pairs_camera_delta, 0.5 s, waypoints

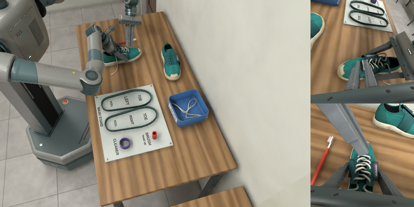R -193 -304 1515, 53 30 79, 35 78 -52, 81. L -159 -357 1477, -7 96 28, -88 7 -47, 13. Base. Camera 1114, 1 -56 -83

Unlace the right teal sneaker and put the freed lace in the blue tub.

R: position x=+0 y=+0 z=+1 rotation rx=-0.4 ry=-0.1 rz=+0.0 grip=-9 | L: position x=-1 y=+19 z=+3 rotation rx=+0.0 ry=+0.0 rz=-0.1 | base forward=+0 left=+0 turn_left=+0.0
